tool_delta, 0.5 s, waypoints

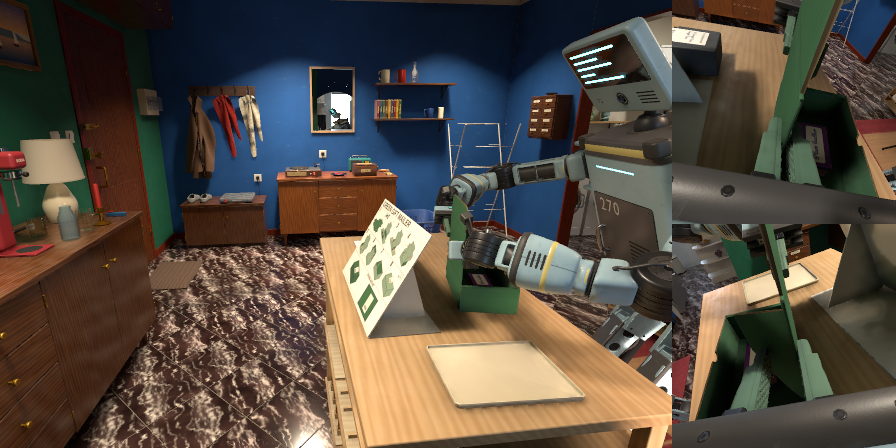R 389 364 1158, -12 37 -92, -99 0 13, 27. L 355 364 970, 13 38 92, 99 0 -13, 7. Base. Camera 1351, 0 28 96, 100 1 0

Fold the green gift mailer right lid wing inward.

R509508522501500500473 L501499502500501499493 B500500500
